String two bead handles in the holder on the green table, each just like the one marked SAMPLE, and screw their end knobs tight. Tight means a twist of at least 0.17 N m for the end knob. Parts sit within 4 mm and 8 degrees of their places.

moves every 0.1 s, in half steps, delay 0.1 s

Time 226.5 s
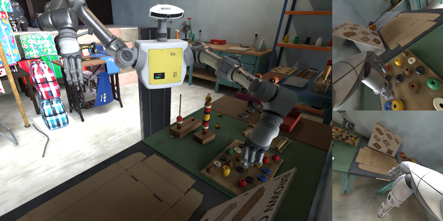C526 R416555435500600500535500406104t509490633i525612635m507613635r489613631e379483538 L573610379500600500567500575021t515475622i517424624m507453581r489456571e576555482

L485526526498502499500
L483542525
L488544516497502501500
L493538510499502502500
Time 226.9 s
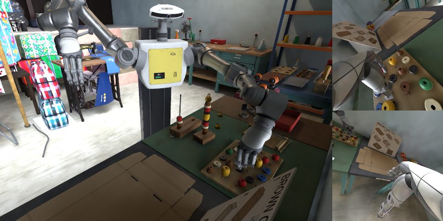C526 R417555436500600500535500406104t509490633i525612635m507613635r489613631e379483538 L571615383501600500567500574021t515475622i517424624m507453581r489456571e590564487

L499530506
L502522505
hold
L502506505
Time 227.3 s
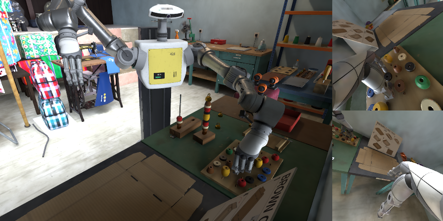C526 R416555436500600500535500406104t509490633i525612635m507613635r489613631e379483538 L570621383500600499568501573021t515475622i517424623m507453581r489456571e590569488

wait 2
Lt501496500i500503500
Lt501495500i500505500
hold
Lt501495500
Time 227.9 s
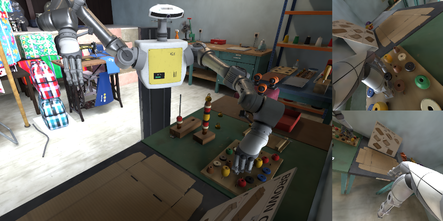C526 R417555436500600500535500406104t509490633i525612635m507613635r489613631e379483538 L569621384500600499568501573018t516473622i517425623m507453581r489456571e590569488

Lt501496500i501504500
Lt501496501
Lt500501500i500500501
Lt500499500i500501500m500500498r500500498
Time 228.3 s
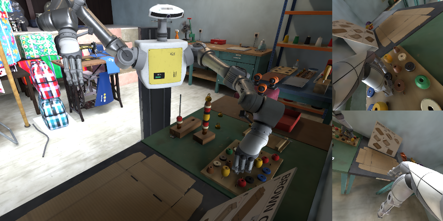C526 R417555436500600500535500406104t509490633i525612635m507613635r489613631e379483538 L570621383500600499568501573012t517469622i518428623m507453580r489456571e590569488

L500498504m500500497r500500497
L501486503t500497500i500502500m500500496
L503476504m500500497r500499498
L502470505r500499498
L492472503i500503499m500500499
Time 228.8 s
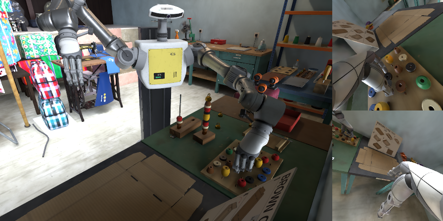C526 R417555435500600500535500406104t509490633i525612635m507613635r489613631e379483538 L570619383500600499568501573012t517468622i518427623m507453577r489456568e590568488

L478468496
L461472488m500500499
L446476483
L442488483
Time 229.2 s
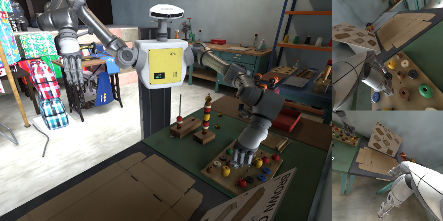C526 R417555436500600500535500406104t509490633i525612635m507613635r489613631e379483538 L566614382500600499568501573012t517468622i518428623m507453576r489455567e587564486

L449494487
L466502493
L486504498
L498508504
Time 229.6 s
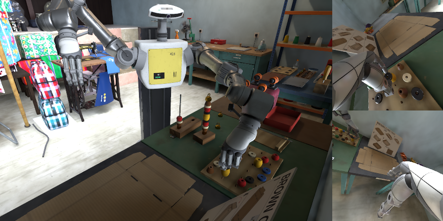C526 R416555435500600500535500406104t509490633i525612635m507613635r489613631e379483538 L555613378500600500568500573012t517468622i518428623m507453575r489455567e577562483

L500510504
L500508504
hold
hold
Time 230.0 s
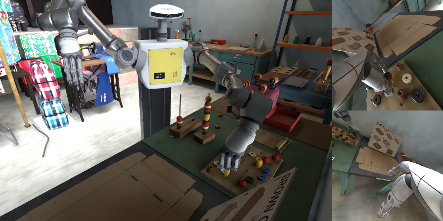C526 R417555436500600500535500406104t509490633i525612635m507613635r489613631e379483538 L555615378500600499568501573012t517468622i518428623m507453575r489455567e574562482

hold
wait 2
L500498509
L501500512
hold
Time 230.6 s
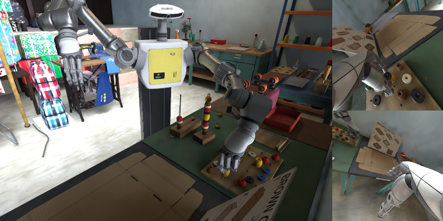C526 R417555436500600500535500406104t509490633i525612635m507613635r489613631e379483538 L555615378500600499568501573012t517468622i518428623m507453575r489455567e575563482

hold
L500496504
hold
L500488504
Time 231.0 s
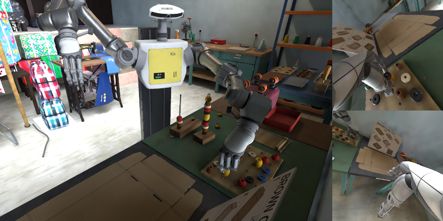C526 R417555436500600500535500406104t509490633i525612635m507613635r489613631e379483538 L555615378500600499568501573012t517468622i518428623m507453575r489455567e577564483

L500474504500502500500
L498452508500508500500
L492434516500516500500
L482422533500524500500e524466505
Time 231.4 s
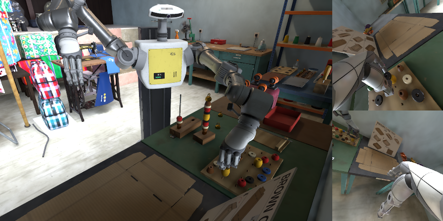C526 R417555435500600500535500406104t509490633i525612635m507613635r489613631e379483538 L555612378500600500569500573012t517468623i518428623m507453575r489455567e576561482

Re499500493 L468420553500528500500e555478515
L458428573500532500500e562490519
L450434581500534500500e552492521
L446448585502532501500e541494515
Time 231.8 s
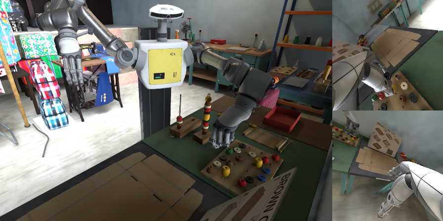C526 R417554435500600500535500406104t509490633i525612635m507613635r489613631e379483538 L549595387501600498582500557012t517468623i518428623m507453575r489455567e587556485

L444448584504532502500
L443448586504534502500
L446446585504534502500
L445448587504534502500
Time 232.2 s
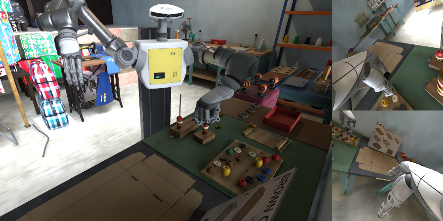C526 R417555435500600500535500406104t509490633i525612635m507613635r489613631e379483538 L537584404501600498593500537012t517468623i518428623m507453575r489455567e595555489

L446448585502534501500
L443448586502534501500
L443450586502532501500
L451462585504530502500e498484499
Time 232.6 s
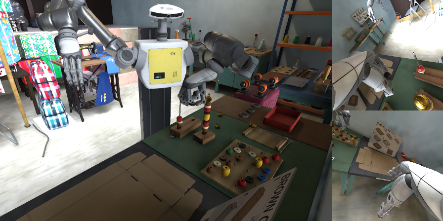C526 R417555436500600500535500406104t509490633i525612635m507613635r489613631e379483538 L526574421501600498599500514012t517468623i518428623m507453575r489455567e597552490

L460480583504528500500
L475498570503524499500
L488510548502516501500
L499510526504508502500
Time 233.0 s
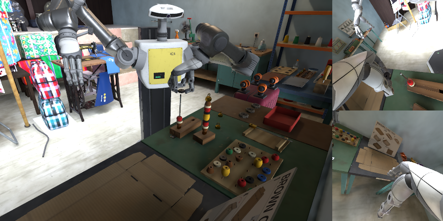C526 R417555436500600500535500406104t509490633i525612635m507613635r489613631e379483538 L517569437501600498600499495012t517468623i518428623m507453575r489455567e598551490

L501506512
hold
hold
hold
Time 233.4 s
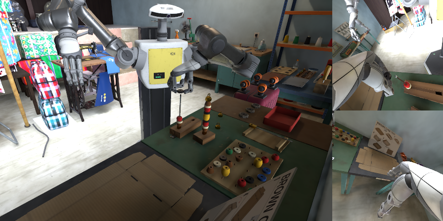C526 R417555435500600500535500406104t509490633i525612635m507613635r489613631e379483538 L517571440500600500600500491012t517468623i518428623m507453575r489455567e599552491

hold
hold
hold
L500498500
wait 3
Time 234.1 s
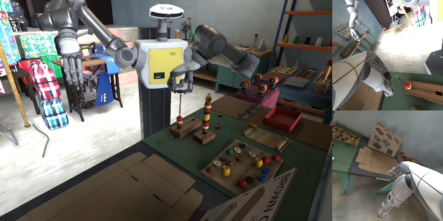C526 R417555436500600500535500406104t509490633i525612635m507613635r489613631e379483538 L517571440500600500600500491012t517468623i518428623m507453575r489455567e599552491

L504498511
L507500519
L508504526
L507510528
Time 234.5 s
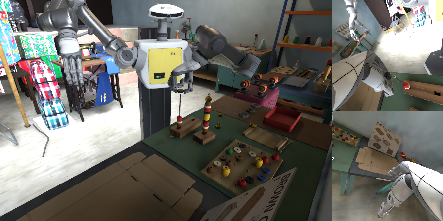C526 R417555436500600500535500406104t509490633i525612635m507613635r489613631e379483538 L518571442500600500600500491012t517468623i518428623m507453575r489455567e600553491

L504512520
L503512508
hold
hold
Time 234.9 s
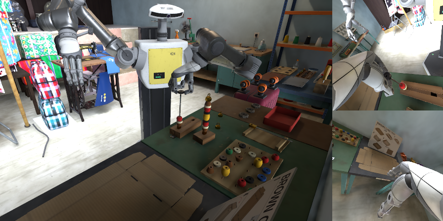C526 R417555436500600500535500406104t509490633i525612635m507613635r489613631e379483538 L518574444500600500600500491012t517468623i518428623m507453575r489455567e603555493

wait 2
L501502503
L500506504
L500508504
L501508503
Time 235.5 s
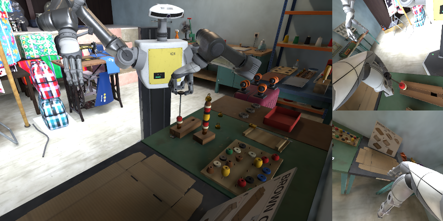C526 R417555436500600500535500406104t509490633i525612635m507613635r489613631e379483538 L518574444500600500600500491012t517468623i518428623m507453575r489455567e603556493

L501514503
L501520503503502499500
L501524503512502499500
L502526501522500500500
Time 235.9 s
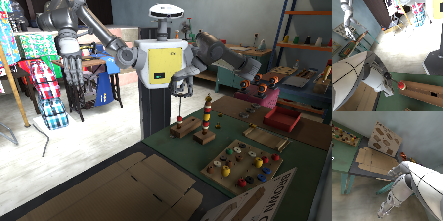C526 R417555436500600500535500406104t509490633i525612635m507613635r489613631e379483538 L518578444501600501600500491012t517468623i518428623m507453575r489455567e603558493

L500530500529500499500
L501534498533500496500
L501544498533500496500
L502554501530500497500
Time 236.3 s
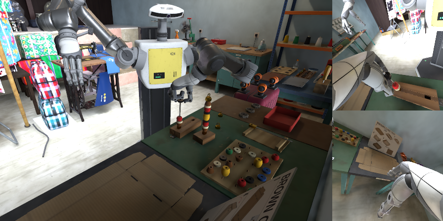C526 R417555436500600500535500406104t509490633i525612635m507613635r489613631e379483538 L518584445502598520600500490012t517468623i518428623m507453575r489455567e598560491

L502562501521500497500
L501562503512498497500
L501552503
L501536503500500500500e497516501
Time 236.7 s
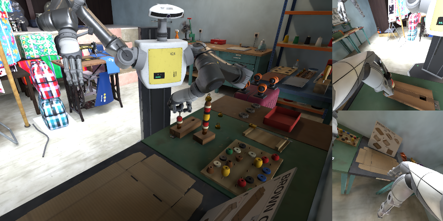C526 R417555435500600500535500406104t509490633i525612635m507613635r489613631e379483538 L518596445504593536600500491012t517468623i518428623m507453575r489455567e593567489

L501518503
hold
hold
L501498503
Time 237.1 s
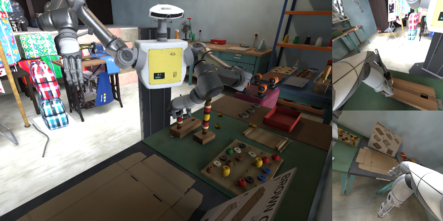C526 R417555436500600500535500406104t509490633i525612635m507613635r489613631e379483538 L518602445504593537600499491012t517468623i518428623m507453575r489455567e593569489

Li500501500
Lt500499500
Lt500501500i500499500
hold
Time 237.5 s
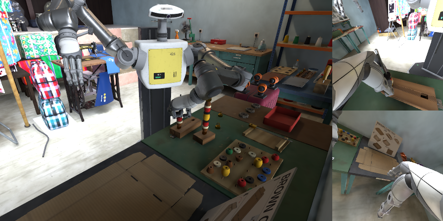C526 R417555436500600500535500406104t509490633i525612635m507613635r489613631e379483538 L518602445504593537600499491012t517468623i518427624m507453575r489455567e593569489

Lt500501500i500499500
Lt500501500i500499500
Lt500503500i500497500
Lt499507500i499495500m500500502r500500501
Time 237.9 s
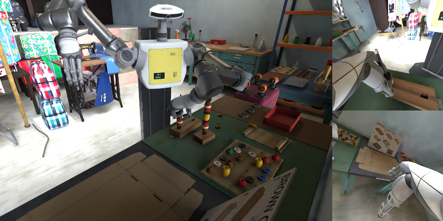C526 R417555436500600500535500406104t509490633i525612635m507613635r489613631e379483538 L518602445504593537600499491014t516470623i518426623m507453575r489455567e593569489

Lm500500503r500501503
Li499499500m500500504
L500498500m500500503r500501503
L500498491i500501500m500500502
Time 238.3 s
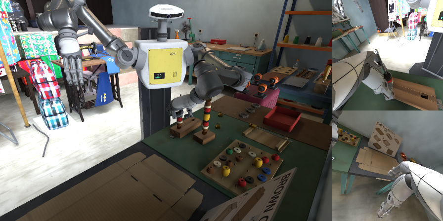C526 R417555436500600500535500406104t509490633i525612635m507613635r489613631e379483538 L518602445504593537600499491022t515476623i517422624m507453577r489456569e593569489

L499498479
L498496468500498500500
L500492462500492500500
L506488459500482500500
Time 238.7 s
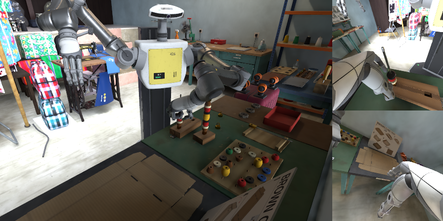C526 R417555436500600500535500406104t509490633i525612635m507613635r489613631e379483538 L518601441504593537600500491023t515477623i517423624m507453580r489457571e589568488

L514484456498474499500
L526486450498466499500
L535492446497462501500
L539498446497460501500
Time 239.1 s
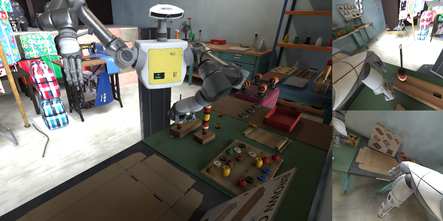C526 R417555436500600500535500406104t509490633i525612635m507613635r489613631e379483538 L519599432499593537600499505023t515477623i517423624m507453580r489457571e588565487

L541500446498460499500e515490505
L545500448498460499500e517490506
L546500449498460499500e515492505
L546504451498460499500
